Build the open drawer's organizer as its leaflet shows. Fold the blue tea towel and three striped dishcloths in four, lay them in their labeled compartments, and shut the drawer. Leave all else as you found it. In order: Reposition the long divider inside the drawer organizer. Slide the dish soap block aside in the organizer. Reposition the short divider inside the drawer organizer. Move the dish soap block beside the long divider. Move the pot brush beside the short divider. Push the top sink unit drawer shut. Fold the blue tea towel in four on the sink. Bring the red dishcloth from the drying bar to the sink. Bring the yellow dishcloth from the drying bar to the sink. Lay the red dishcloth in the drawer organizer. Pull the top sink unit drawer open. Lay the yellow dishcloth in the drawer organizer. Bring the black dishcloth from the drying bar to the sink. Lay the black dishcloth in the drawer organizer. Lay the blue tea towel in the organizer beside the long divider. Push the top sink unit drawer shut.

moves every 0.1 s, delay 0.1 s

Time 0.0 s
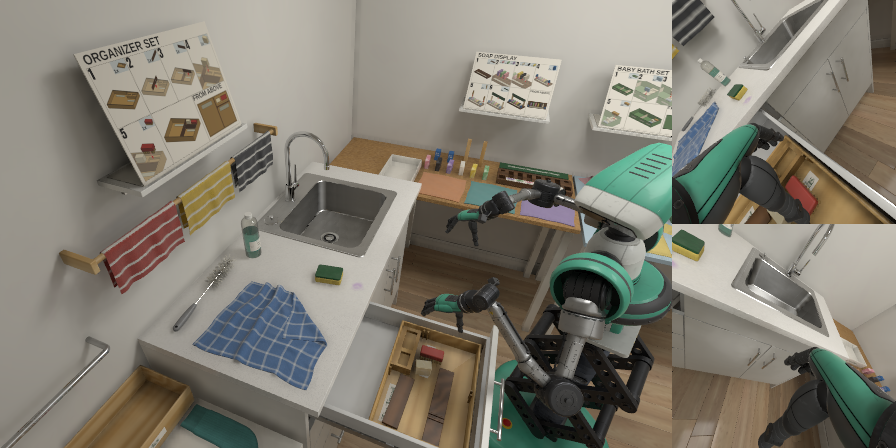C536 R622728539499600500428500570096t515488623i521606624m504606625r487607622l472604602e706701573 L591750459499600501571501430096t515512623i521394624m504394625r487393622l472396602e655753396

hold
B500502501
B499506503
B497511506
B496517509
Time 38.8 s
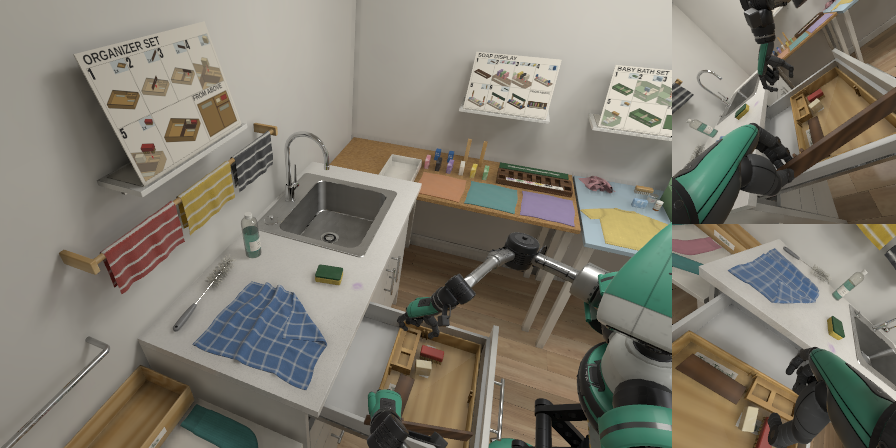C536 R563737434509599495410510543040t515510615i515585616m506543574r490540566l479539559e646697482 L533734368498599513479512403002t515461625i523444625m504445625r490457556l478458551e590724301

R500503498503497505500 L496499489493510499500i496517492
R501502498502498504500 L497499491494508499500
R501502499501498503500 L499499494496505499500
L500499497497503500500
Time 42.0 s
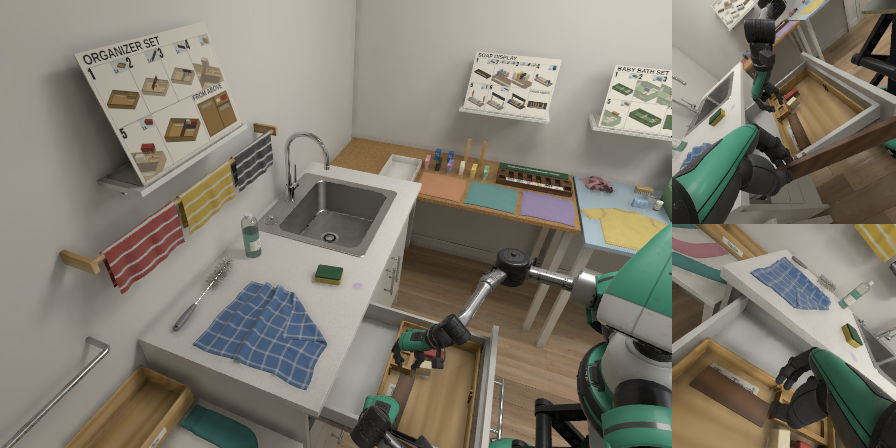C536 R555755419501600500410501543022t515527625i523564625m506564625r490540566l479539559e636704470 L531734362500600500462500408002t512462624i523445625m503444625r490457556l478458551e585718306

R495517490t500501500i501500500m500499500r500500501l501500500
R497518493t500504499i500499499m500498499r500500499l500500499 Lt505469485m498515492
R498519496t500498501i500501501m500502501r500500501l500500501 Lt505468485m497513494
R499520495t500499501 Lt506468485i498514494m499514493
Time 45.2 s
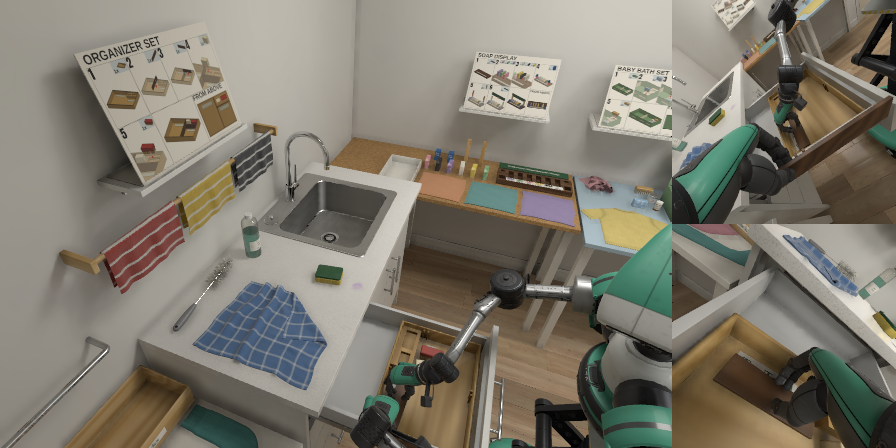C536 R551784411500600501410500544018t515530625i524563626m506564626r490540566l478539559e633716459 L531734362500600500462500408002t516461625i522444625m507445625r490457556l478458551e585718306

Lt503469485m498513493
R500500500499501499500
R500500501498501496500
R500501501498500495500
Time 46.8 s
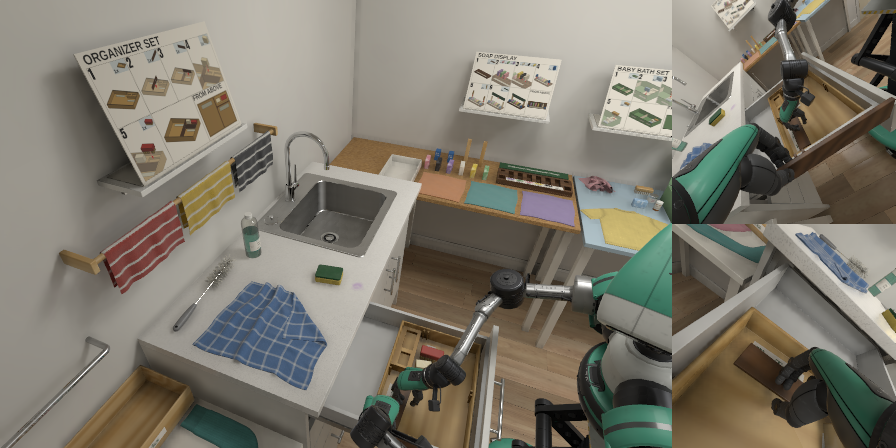C536 R557783406506600498409506541019t515530624i524564626m506564626r490540566l478539559e633716460 L531734362500600500462500408002t515461625i521444625m505445625r490457556l478458551e585718306

R510501494500498499500
R508501495i500498500
R505501496
R503501497
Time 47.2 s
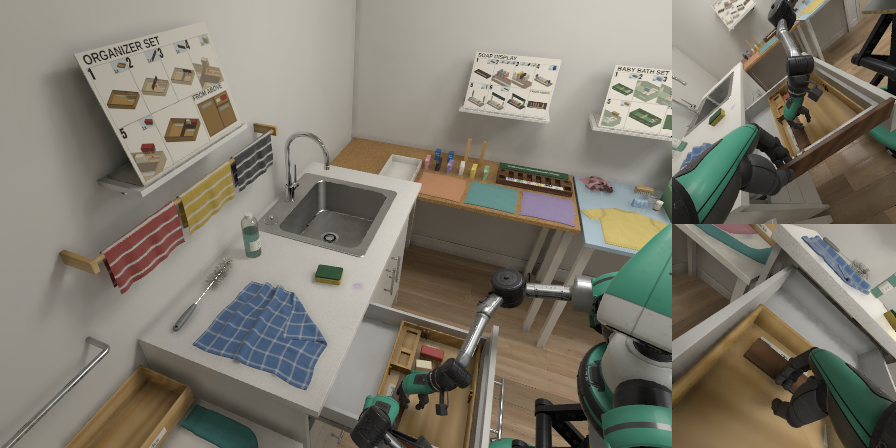C536 R561783403506600498408507539018t515530625i524563626m506564626r490540566l478539559e633717461 L531734362500600500462500408002t515461625i521444625m505445625r490457556l478458551e585718306

Ri500500499 Lt501469485m500514492
Ri500501500
Ri500501500
Lm497513493
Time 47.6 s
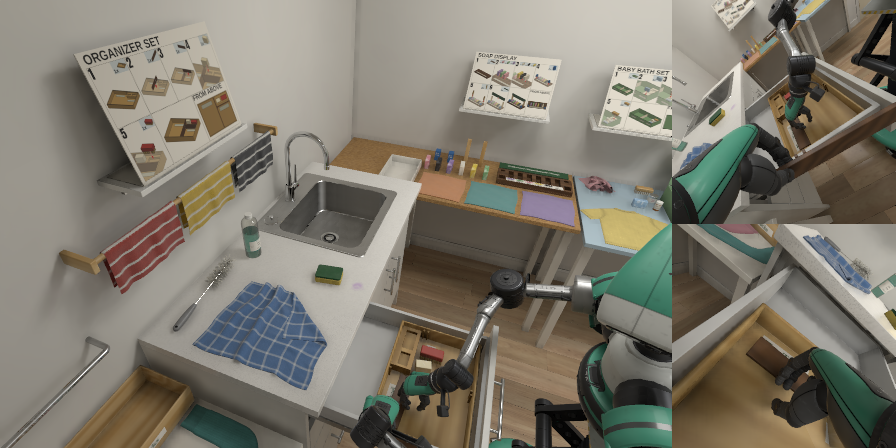C536 R561784403507600498408507539018t515530625i524563625m506564626r490540566l478539559e633717460 L531734362500600500462500408002t515461625i522444625m509445625r490457556l478458551e585718306

R500499500t500495500i500505500m500505500
R500497500t500492500i500508500m500508500
R499495501500500501500t500496500i500504500m500504500 Lm499515492
R498492502t500494500i500506500m500506500
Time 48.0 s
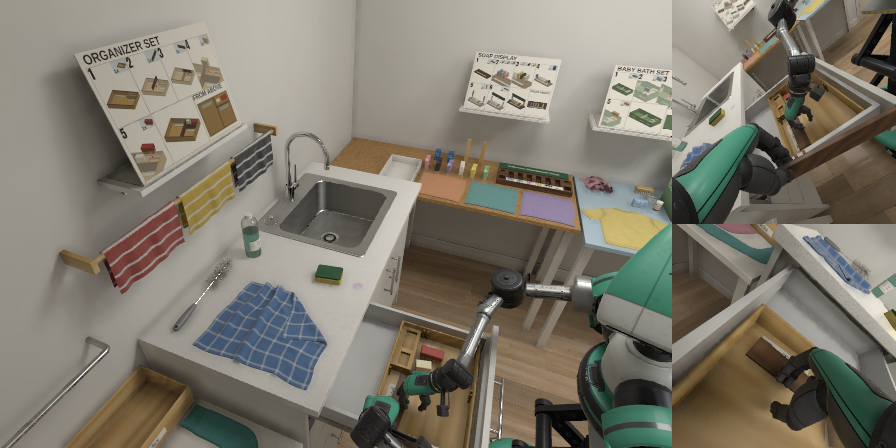C536 R561783403507600498408507539030t515525625i524569626m506570626r490540566l478539559e633717460 L531734362500600500462500408002t514461624i522444625m506444625r490457556l478458551e585718306

R497491503500500502500t500497500i500503500m500502500
R496490503t500492500i500508500m500507500 Lt503469485i499513494m495515493
R495491504500501502500t500491500i500509500m500509500
R494492506
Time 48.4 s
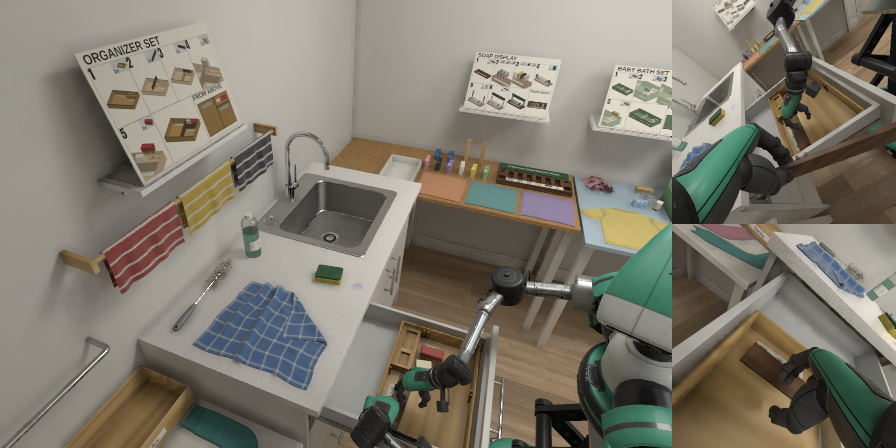C536 R559779404504600498408505539042t515518625i524576626m507575626r490540566l478539559e634715462 L531734362500600500462500408002t513461624i523445625m507443625r490457556l478458551e585718306

R492495507501502502500 Lt506470486m500517491
R491498508
R490500508501502501500
R490500508500502501500
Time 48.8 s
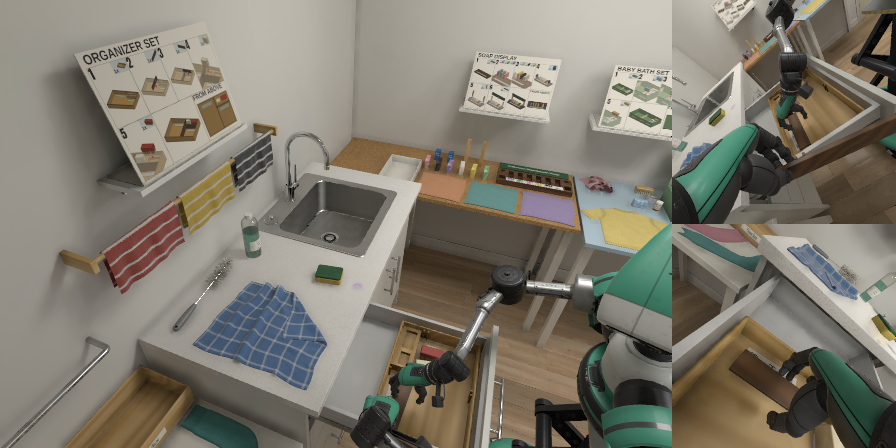C536 R556778407502600499409502541053t515513625i524581626m507581626r490540566l478539559e633714462 L531734362500600500462500408002t512462625i524445625m501445625r490457556l478458551e585718306

R490500507500501502500
R491502507500501502500
R493504506501501501500
R496505504 Lt506469485i496515493m504516491
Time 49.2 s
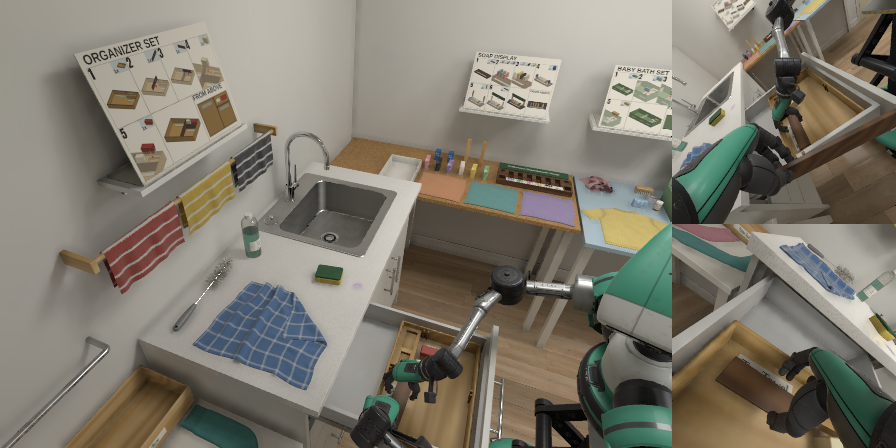C536 R552779411500600499410500543053t515513625i524581626m507581626r490540566l478539559e633714461 L531734362500600500462500408002t513462625i524445625m501445625r490457556l478458551e585718306

R498505502500501500500
R498506502m500503500
hold
Rm500505500
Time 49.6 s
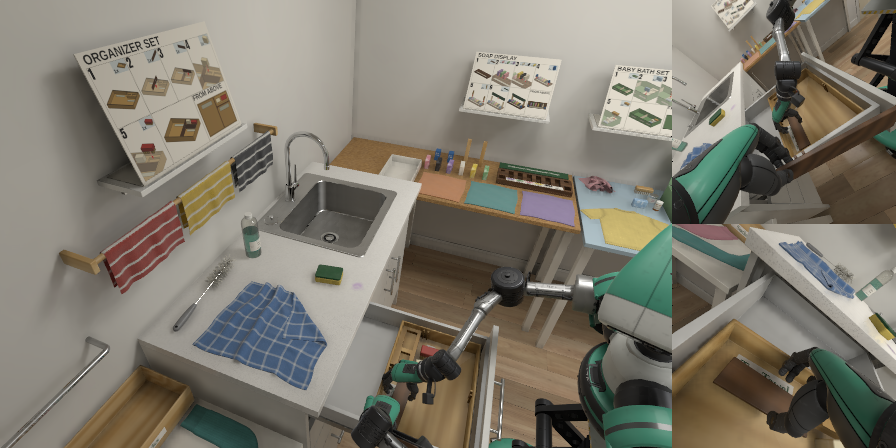C536 R551780411500600500410500544052t515513625i524581626m506578625r490540566l478539559e633715460 L531734362500600500462500408002t513461625i522444625m504445625r490457556l478458551e586718306

Rm500506500
Rm500507500
Rm500507500
hold
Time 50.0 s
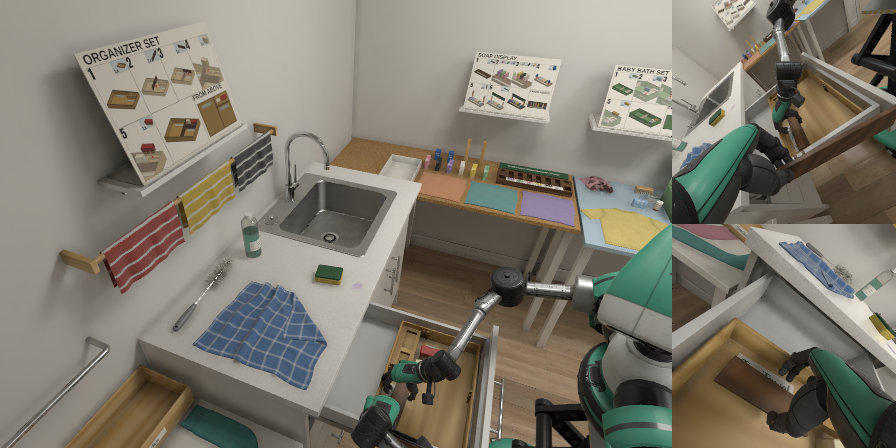C536 R551780411499600500410499544053t515513625i524581626m506580625r490540566l478539559e633715460 L531734362500600500462500408002t513461625i522444625m504445625r490457556l478458551e585718306

Rm500506501
hold
R501501502
R503499502
R506495502
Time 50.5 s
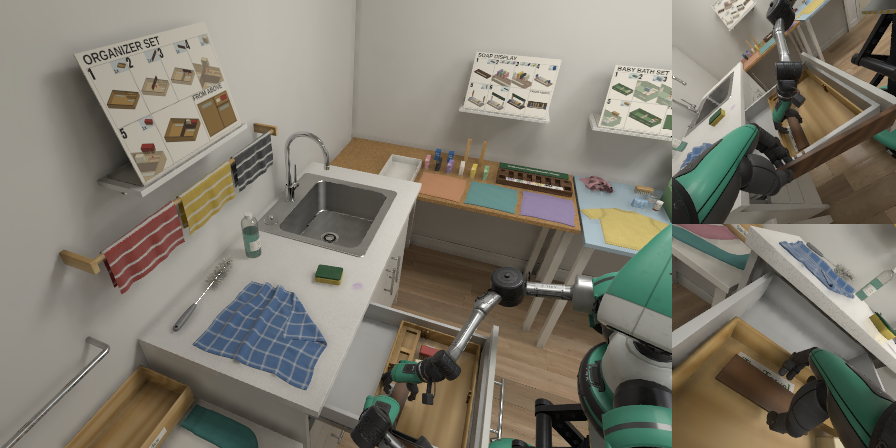C536 R551781411500600500410500544055t515513625i524581626m506583626r490540566l478539559e633715460 L531734362500600500462500408002t513461625i522444625m504445625r490457556l478458551e585718306

R511490501500499499500
R515487500500497499500m500498500
R515486501500496500500m500496500
R513488502500496500500
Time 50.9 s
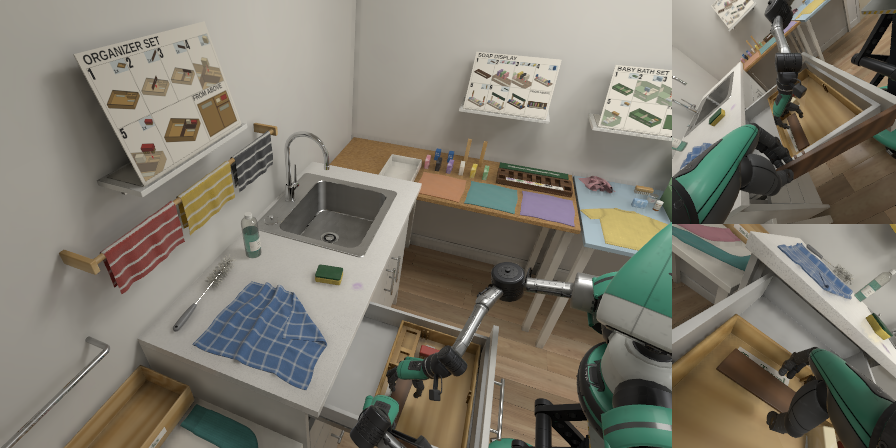C536 R556776411500600500409500542055t515513625i524581626m506585626r490540566l478539559e634713464 L531734362500600500462500408002t513461625i522444625m504445625r490457556l478458551e585718306

R510492502500497499500
R505496501
R502498500
hold
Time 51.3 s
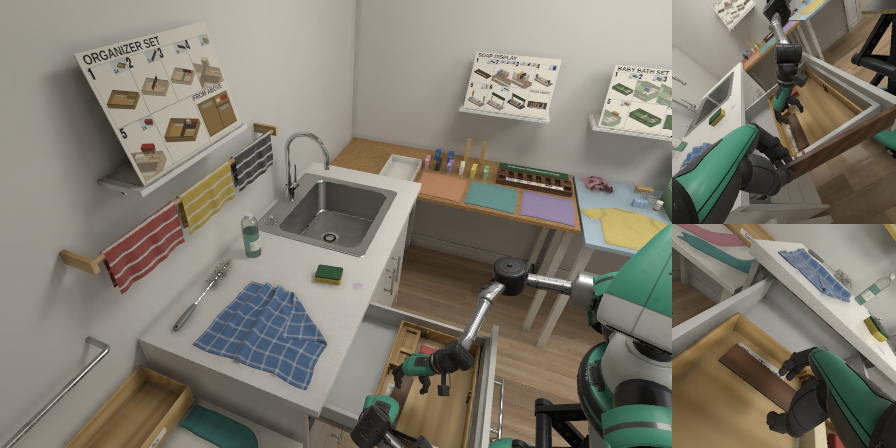C536 R559773412501600500408501539054t515513625i524581626m506582626r490540566l478539559e636711468 L531734362500600500462500408002t513461625i522444625m504445625r490457556l478458551e585718306

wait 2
Rt505502500i500504500
Rt531518498i501519498m500511501r500499507l500500501
Rt551541486i502541489m500534499r499507532l500500516
Rt547561468i502547480m499554488r494547553l493522540
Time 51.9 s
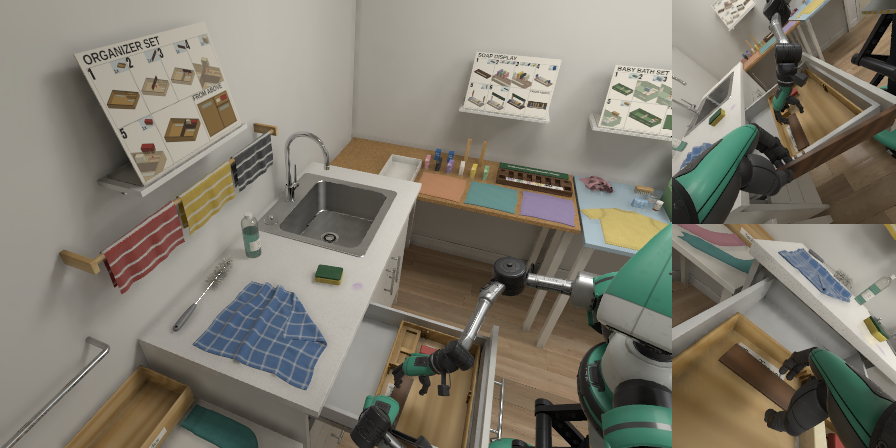C536 R559773412501600500408501539055t525517625i524588625m506585626r490540568l478539560e636711468 L531734362500600500462500408002t513461625i522444625m504445625r490457556l478458551e585718306

Rt517567456i502539476m498554477r494592532l481565535
Rt489554462i501521483m498535478r494590500l482576510
Rt485529479i500510490m499515488r497552481l488557485
Rt490509494i500502498m500502498r499515489l497522486
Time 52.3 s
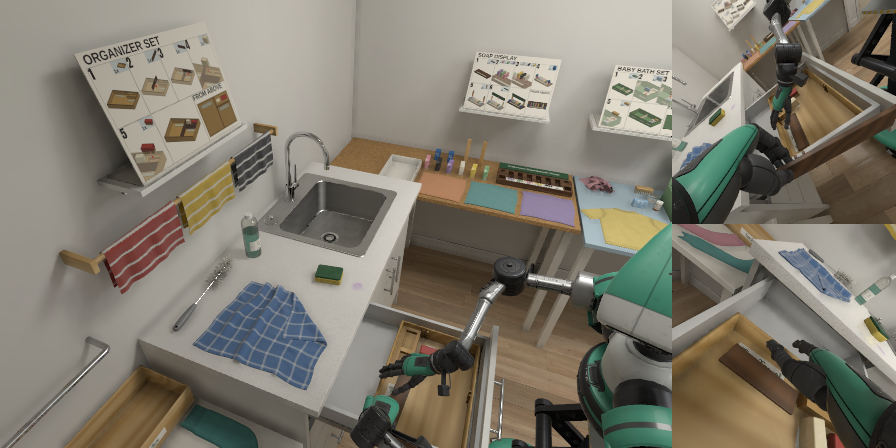C536 R559773412501600500408501539032t565599576i527641600m505650605r483633609l461608597e636711468 L531734362500600500462500408002t513461625i522444625m504445625r490457556l478458551e585718306

Rt496496507i501493507m500479515r500496503l499505496
Rt493488514i502485514m500423519r503446517l502482512
Rt485482517i502475519m501395481r506405491l512437511
Rt478482512m501420444r506414451l518421477
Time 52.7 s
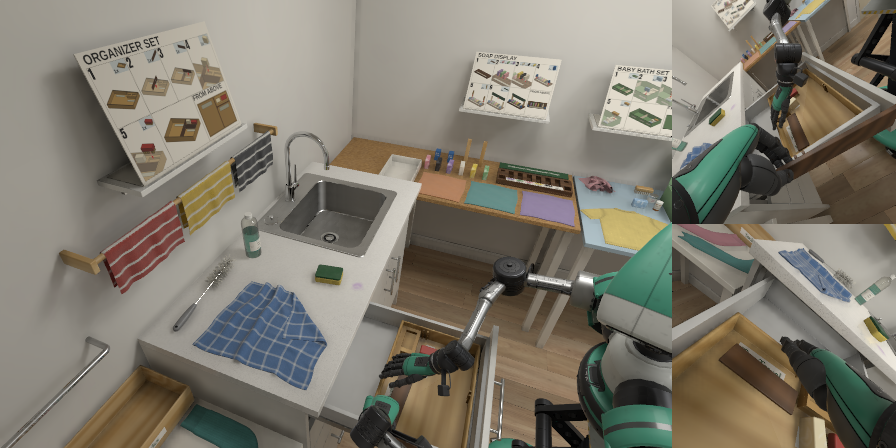C536 R559773412501600500408501539015t556597582i528635606m504620623r484622615l460615593e636711468 L531734362500600500462500408002t513461625i522444625m504445625r490457556l478458551e585718306

Rt483488506m501468445r503457444l513444454
Rt490494502i500492504l508482461
Rt497497502i500494502m500501493l503499486
Rm500500497r500501494l501501495
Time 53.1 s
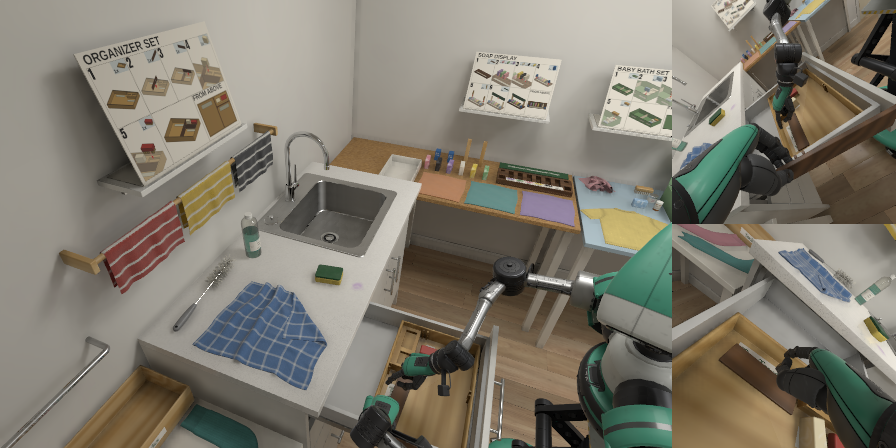C536 R559773412501600500408501539000t534580594i529615620m505540567r490536565l477536561e636711468 L531734362500600500462500408002t513461625i522444625m504445625r490457556l478458551e585718306

R501501500t500498500i500498500l500501496
R501503500t500499499m500500499r500501497l500500498
R502505501r500500499l500500499
R502506501r500500499
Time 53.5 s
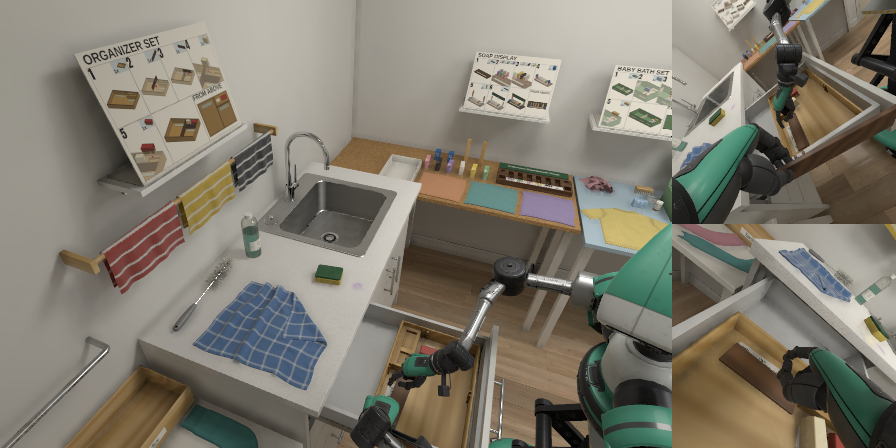C536 R559774412501600500408501539000t533578595i529610621m505540564r490537559l478537555e636711468 L531734362500600500462500408002t513461625i522444625m504445625r490457556l478458551e585718306

R502506500l500501499
R502505500
R502505501
R502506501
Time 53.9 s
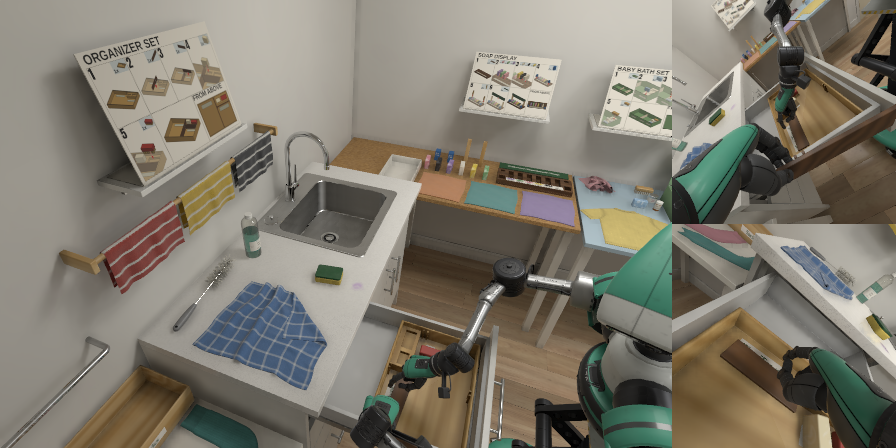C536 R560776412501600500408501539000t533578594i529610621m505540564r490537559l478538555e637712468 L531734362500600500462500408002t513461625i522444625m504445625r490457556l478458551e585718306

R502506501
R502505501
R502505501
R502506500 Lt504469486
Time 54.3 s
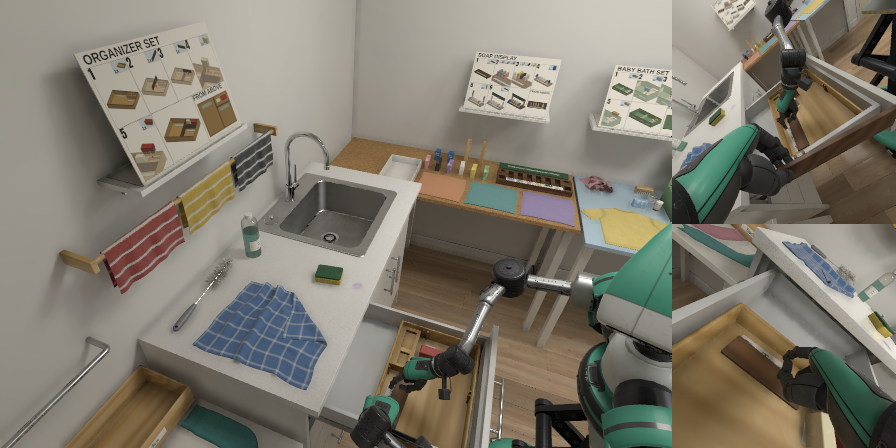C536 R561779413501600500408501539000t533578594i529610621m505540564r490537559l478538554e637713469 L531734362500600500462500408002t513461625i522444625m504445625r490457556l478458551e585718306

R501506500
R500505500
R500505500
R501505500
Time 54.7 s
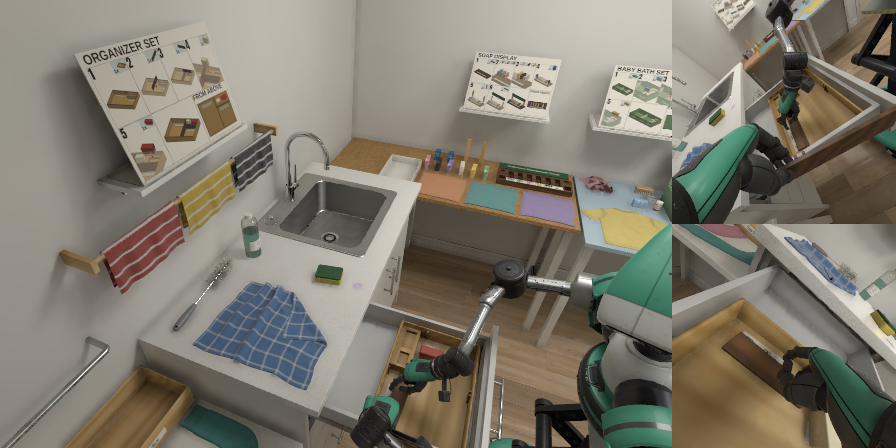C536 R561781413501600500408501539000t533578594i529610621m505540564r490537559l478538554e637714468 L531734362500600500462500408002t513462625i522444625m504445625r490457556l478458551e585718306

R501506500
R500506500
R500505500
R500504500
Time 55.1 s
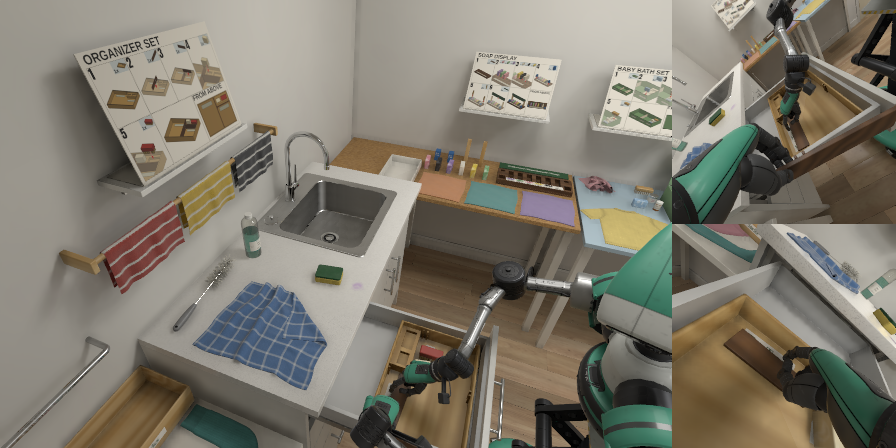C536 R561784413501600500408501539000t533578594i529610621m505540564r490537559l478538554e637716468 L531734362500600500462500408002t513462625i522444625m504445625r490457556l478458551e585718306

R500505500
R500505500
R501504500
R501504500
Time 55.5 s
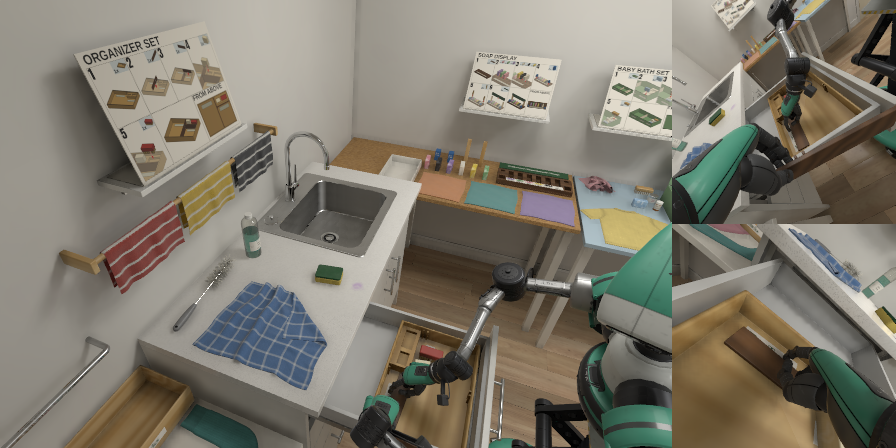C536 R561786413501600500408501539000t533578594i529610621m505540564r490537559l478538554e637717467 L531734362500600500462500408002t513462625i522444625m504445625r490457556l478458551e585718306

R500503500
hold
R500500500
Ri500499501
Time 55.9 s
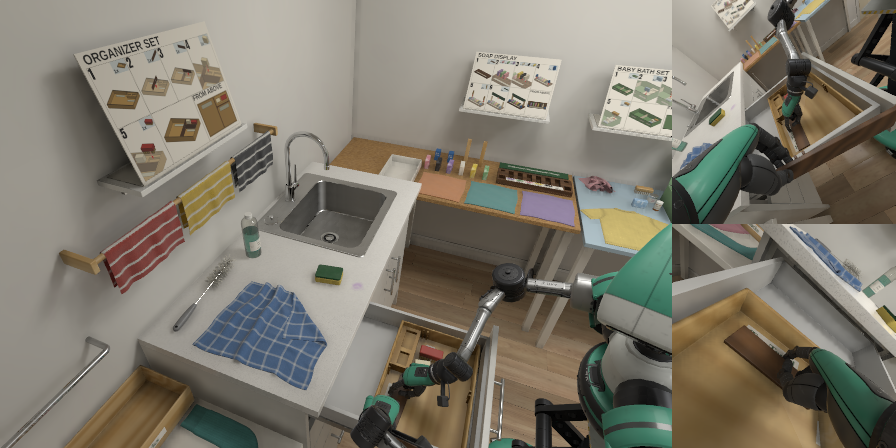C536 R561787413500600500408500539000t533578594i529610621m505540564r490537559l478538554e637717467 L531734362500600500462500408002t513462625i522444625m504445625r490457556l478458551e585718306

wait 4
R501500500
R501499499
R502499498
R503499497
R504500496
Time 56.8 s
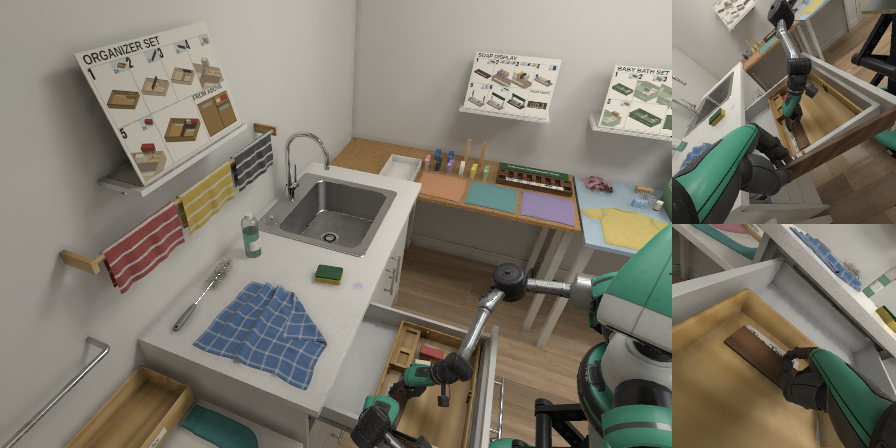C536 R562787412501600500408501539000t533578594i529610621m505540564r490537559l478538554e637717467 L531734362500600500462500408002t513462625i522444625m504445625r490457556l478458551e585718306

R505500495
R505500495
R505500496
R505500496
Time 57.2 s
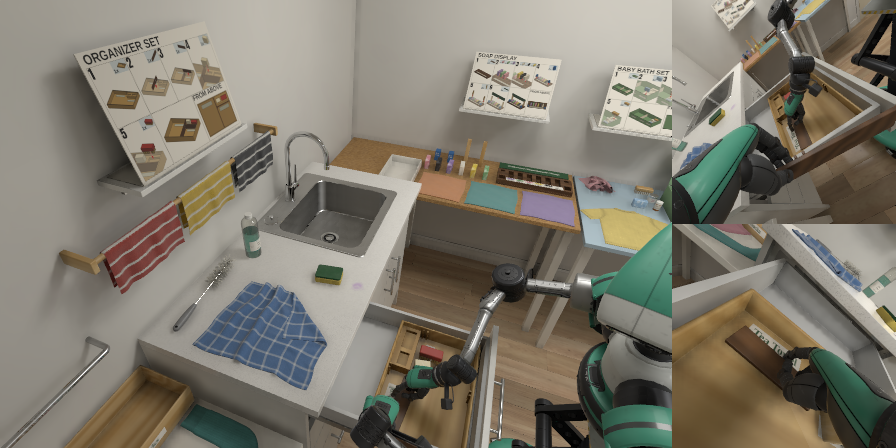C536 R563787410500600500408500539000t533578594i529610621m505540564r490537559l478538554e637717467 L531734362500600500462500408002t513462625i522444625m504445625r490457556l478458551e585718306

R505500496
R504500495
R504500496
R505500496i501499500
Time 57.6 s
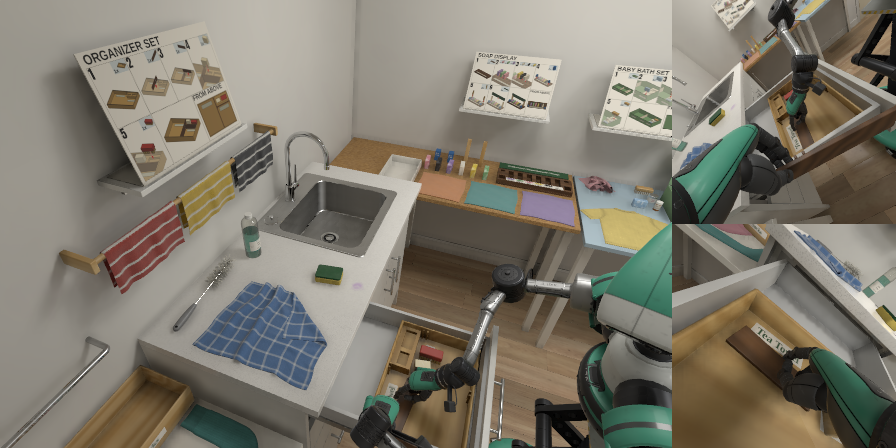C536 R565787408500600500408500539000t533578594i529610621m505540564r490537559l478538554e637717467 L531734362500600500462500408002t513462625i522444625m504445625r490457556l478458551e585718306

R505500496
R505500496
R505500495500499500500i500499500
R504500496
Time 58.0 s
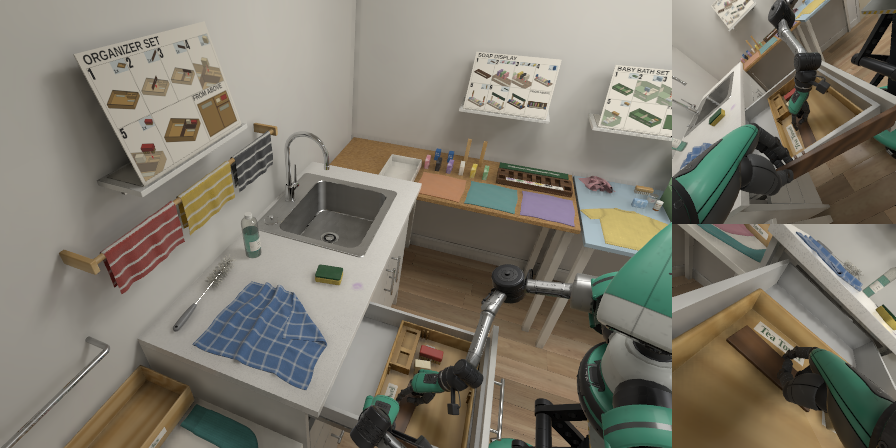C536 R567787407500600500408500539000t533578594i529610621m505540564r490537559l478538554e637718466 L531734362500600500462500408002t513462625i522444625m504445625r490457556l478458551e585718306

R504500496
R505500496
R505500496i499499500
R504500496
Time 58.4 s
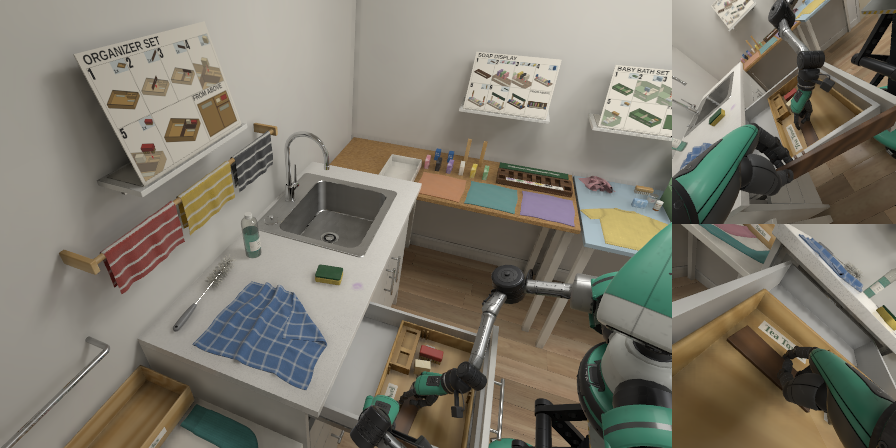C536 R569787405500600500408500538000t533578594i529610621m505540564r490537559l478538554e637718466 L531734362500600500462500408002t513462625i522444625m504445625r490457556l478458551e585718306

Ri499498501
R501500499i500497501
Ri500498501
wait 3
Ri500499501
hold
R501501500
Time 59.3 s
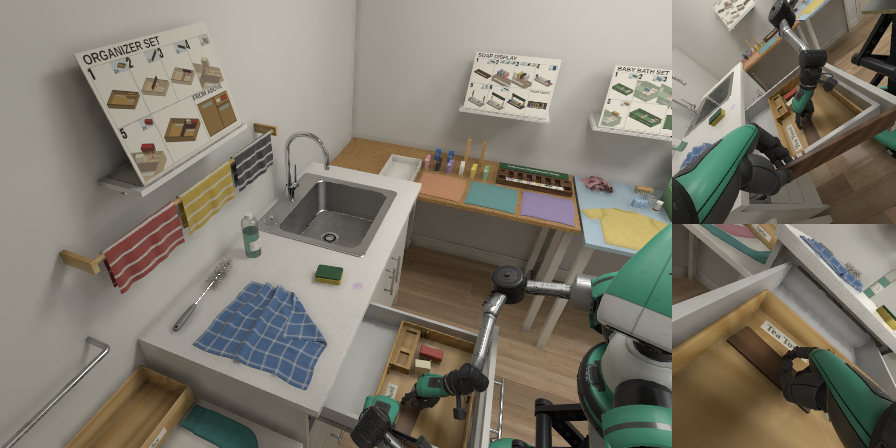C536 R569787404500600500408500538000t533578594i528609622m505540564r490537559l478538554e637718466 L531734362500600500462500408002t513462625i522444625m504445625r490457556l478458551e585718306

Ri501500500
hold
hold
R500497501
R499492501
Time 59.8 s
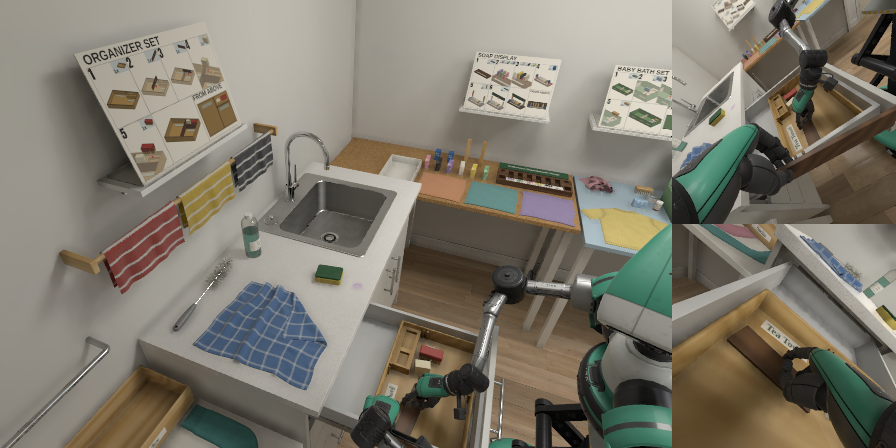C536 R570787404500600500408500538000t533578594i529610621m505540564r490537559l478538554e637718466 L531734362500600500462500408002t513462625i522444625m504445625r490457556l478458551e585718306

R499485500
R499480500
R499475502
R500474505501500499500i499500500
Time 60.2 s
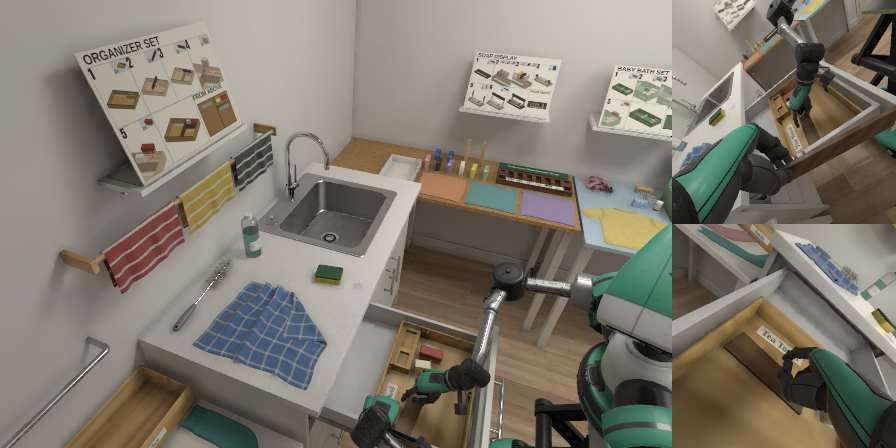C536 R569780404500600500408500538000t533578594i529609622m505540564r490537559l478538554e637716467 L531734362500600500462500408002t513462625i522444625m504445625r490457556l478458551e585718306

R503478509502500499500
R505483515503500499500
R508490521503500498500
R510494525504500498500
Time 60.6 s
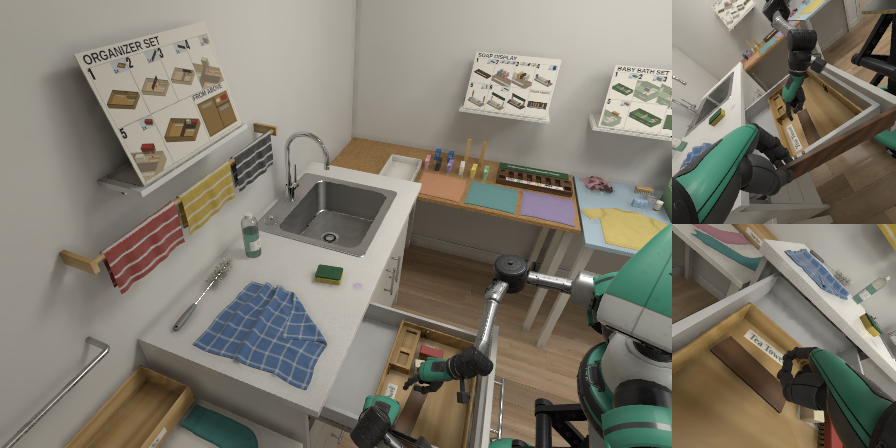C536 R571772409501600503407500538000t533578594i528609622m505540564r490537559l478538554e638711470 L531734362500600500462500408002t513462625i522444625m504445625r490457556l478458551e585718306

R511497527505500498500
R511497528505500498500
R512497528505501498500
R512498527505501498500
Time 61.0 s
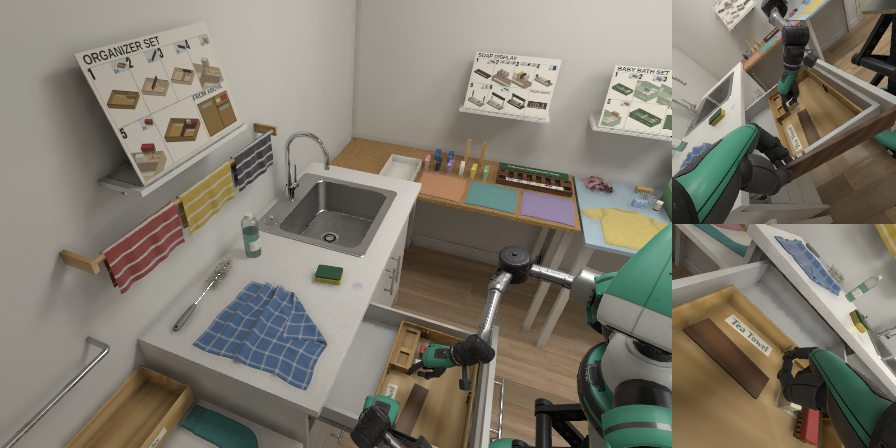C536 R576771421504599509408500538000t533578594i528609622m505540564r490537559l478538554e643708477 L531734362500600500462500408002t513462625i522444625m504445625r490457556l478458551e585718306

R511502526504500498500
R510506524503500498500
R508509521503500499500
R506511516502500499500
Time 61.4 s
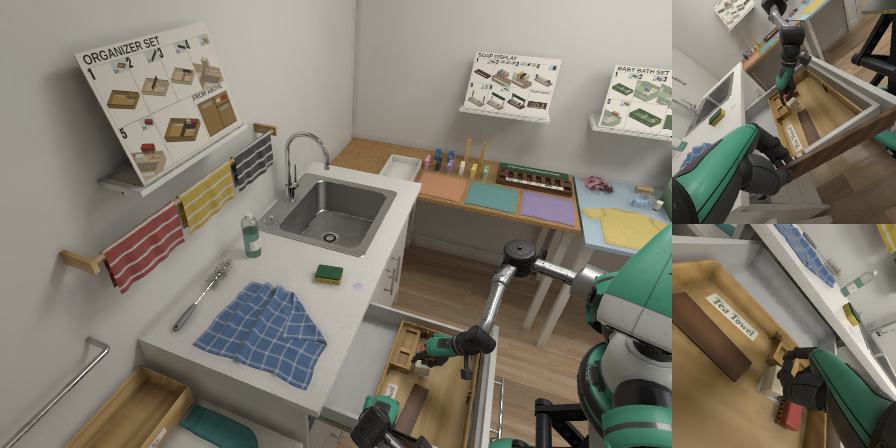C536 R581772433507599515408500539000t533578594i528609622m505540564r490537559l478538554e649706484 L531734362500600500462500408002t513462625i522444625m504445625r490457556l478458551e585718306

R504510510
R503507506
R502504503
hold
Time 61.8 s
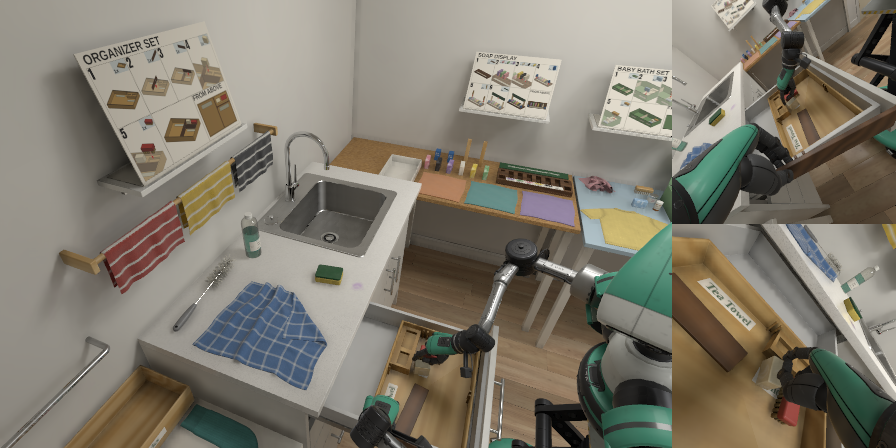C536 R582776436507598516408501538000t533578594i528609622m505540564r490537559l478538554e651707486 L531734362500600500462500408002t513462625i522444625m504445625r490457556l478458551e585718306

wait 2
R500501500
R500503500
R500505500i501500499
R500505500
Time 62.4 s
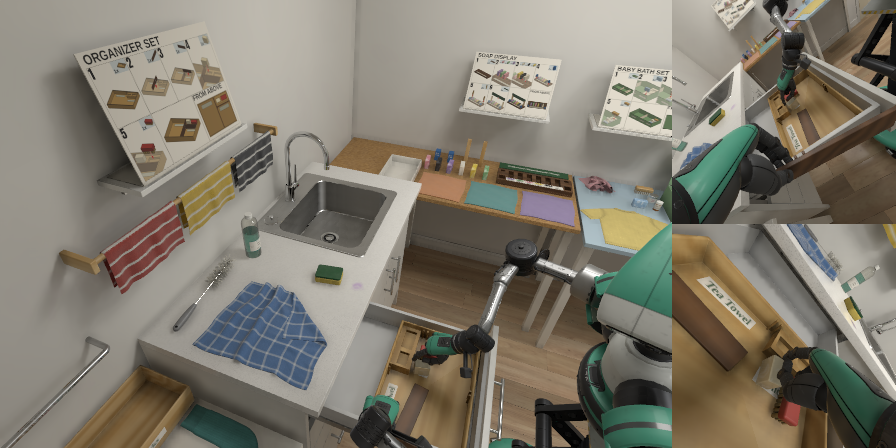C536 R582777436507598516408500539000t533578594i528610621m505540564r490537559l478538554e651707486 L531734362500600500462500408002t513462625i522444625m504445625r490457556l478458551e585718306

R500505500
R500504500
R500504500i500500501
R500499500i500501501
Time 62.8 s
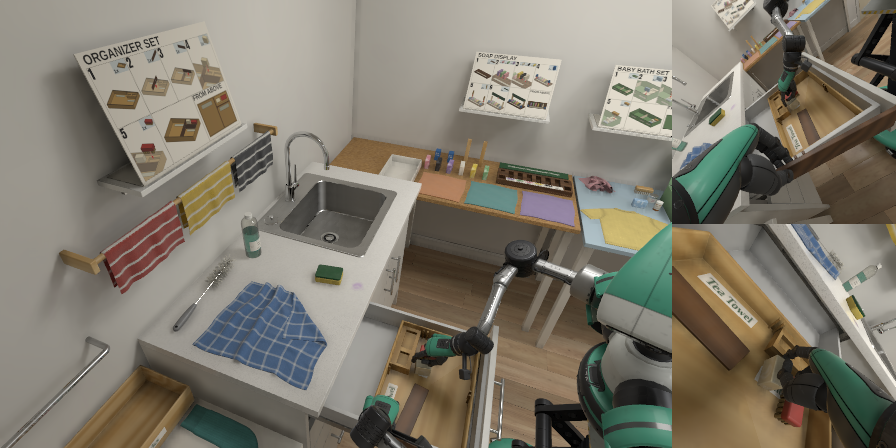C536 R582778436507598516408500539000t533578594i529610621m505540564r490537559l478538554e651708485 L531734362500600500462500408002t513462625i522444625m504445625r490457556l478458551e585718306

R500499500i500500501
hold
hold
hold
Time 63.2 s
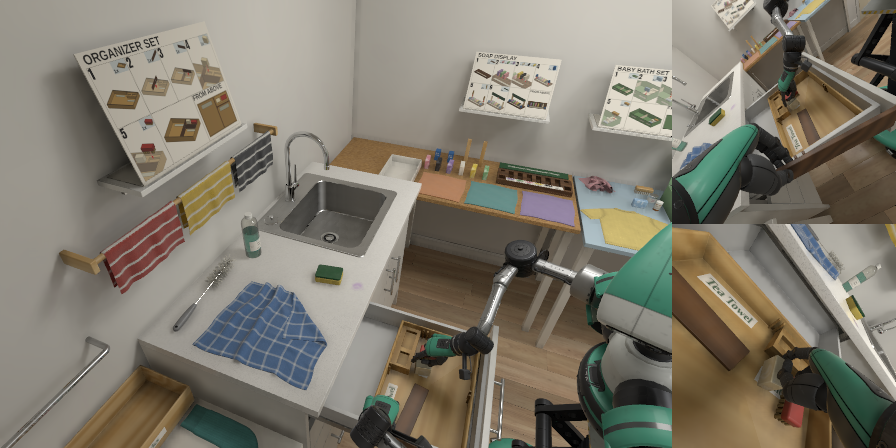C536 R582778436507598516408500539000t533578594i529610622m505540564r490537559l478538554e651708485 L531734362500600500462500408002t513462625i522444625m504445625r490457556l478458551e585718306

hold
R502500500i500500499
R503500499
R504501499
R505502498
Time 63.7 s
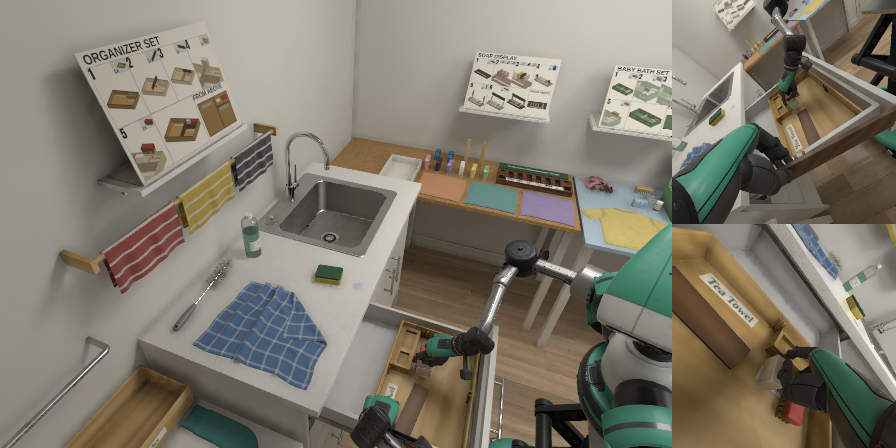C536 R583778436507598516408501539000t533578594i529610621m505540564r490537559l478538554e651708486 L531734362500600500462500408002t513462625i522444625m504445625r490457556l478458551e585718306

R506504498 Lt505469485m501517490
R507505498i500499501
R508506497
R510505496 Li499515494m500516491
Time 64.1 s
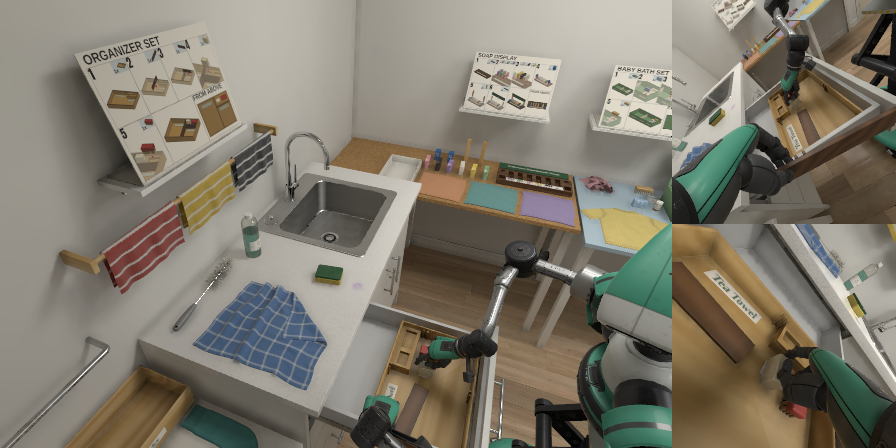C536 R585780435507598516408501539000t533578594i529610621m505540564r490537559l478538554e652709486 L531734362500600500462500408002t514462625i522444625m505445625r490457556l478458551e585718306

R511504496
R511503496
R511501496 Li497516493m502518489
R512501496
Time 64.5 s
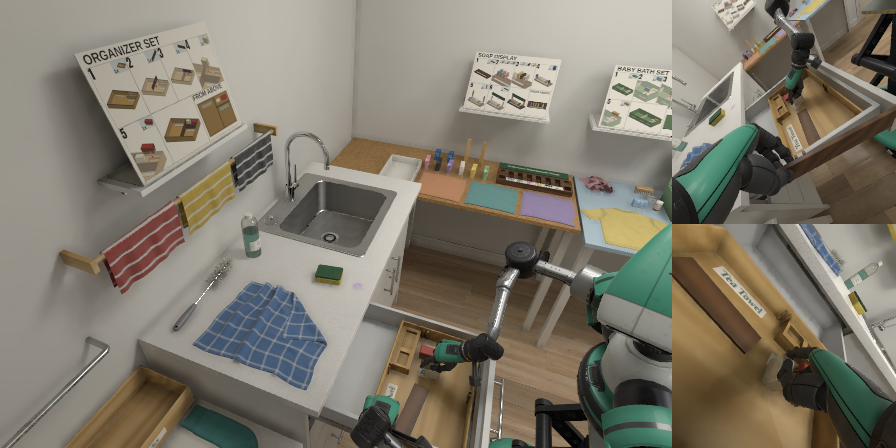C536 R589782433507599516408500539000t533578594i529610621m505540564r490537559l478538554e653710486 L531734362500600500462500408002t514462625i524444625m502446625r490457556l478458551e585718306

R511501496
R510500496 Lm499514492
R509500497
R507500498 Lm498513493
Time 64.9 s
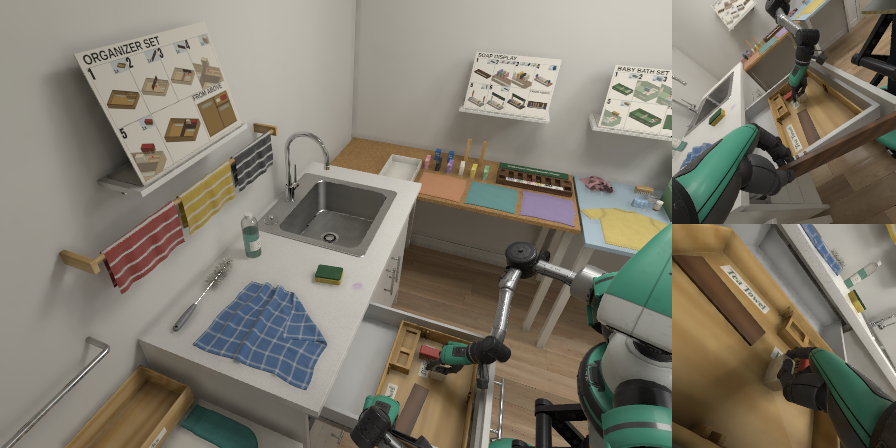C536 R594782431507599516408500539000t533578594i529610621m505540564r490537559l478538554e653711487 L531734362500600500462500408002t515462625i524445625m508445625r490457556l478458551e585718306

R505500498 Lm497512494
Rt500499501
hold
Rt500499502 Lt505469485m496514493
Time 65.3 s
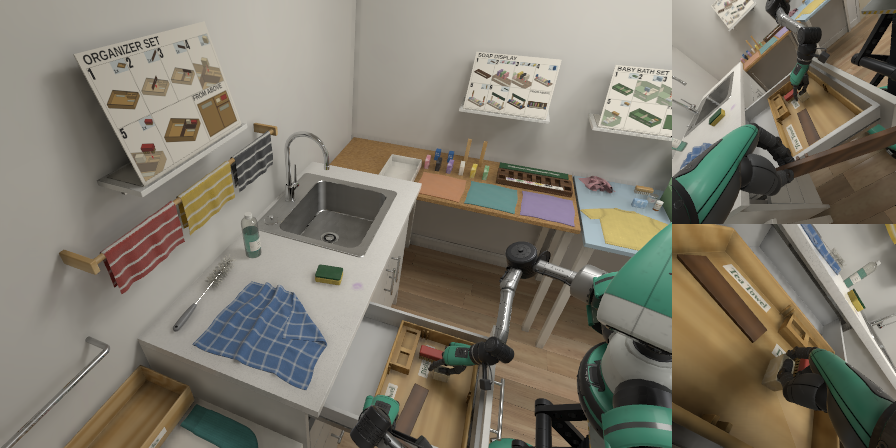C536 R595782430507599516408500539000t533579593i529610621m505540564r490537559l478538554e654711487 L531734362500600500462500408002t513461625i524446625m509444625r490457556l478458551e585718306

R501501500
Lt506469485m497516491
hold
R500498500 Lt507469485m499518490
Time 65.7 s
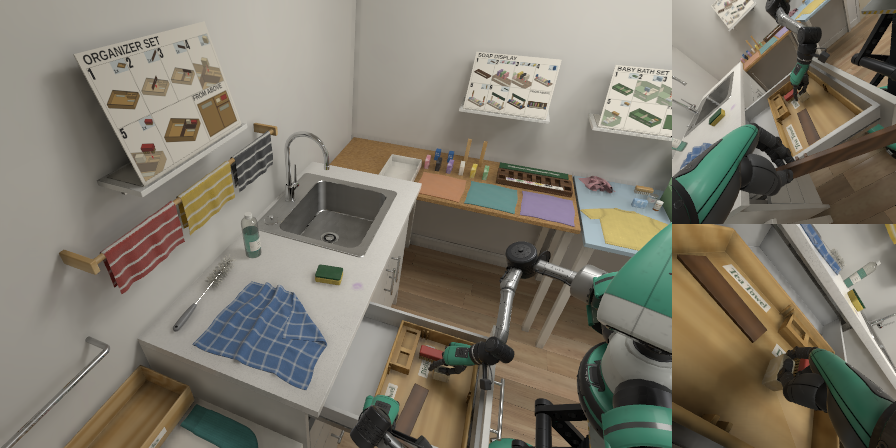C536 R595782430507599516408500539000t533579593i529610621m505540564r490537559l478538554e654711487 L531734362500600500462500408002t513461625i524446625m505444625r490457556l478458551e585718306

R499494501t500498503
R496489503
R495486506t500500499 Lt507469485m497515492
R494486511
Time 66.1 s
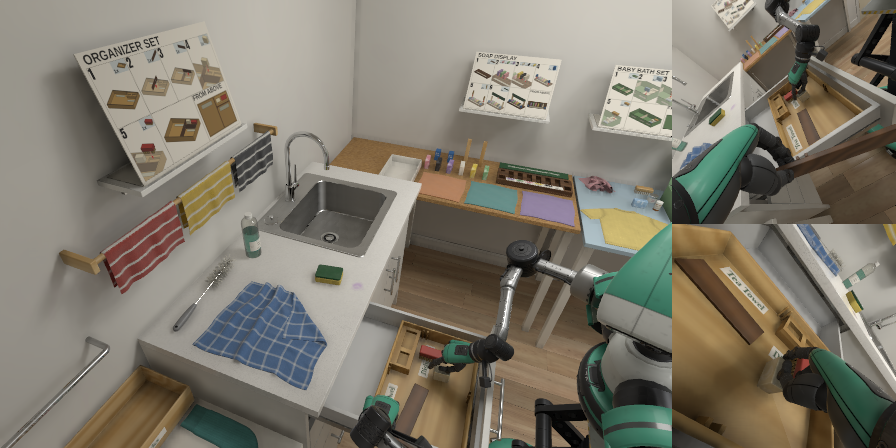C536 R594779431507598516408501539000t533577596i529610622m505540564r490537559l478538554e654710487 L531734362500600500462500408002t514462625i524446625m509444625r490457556l478458551e585718306

R494488516
R493493521
R493497525 Li496515493m498516491
R493499526
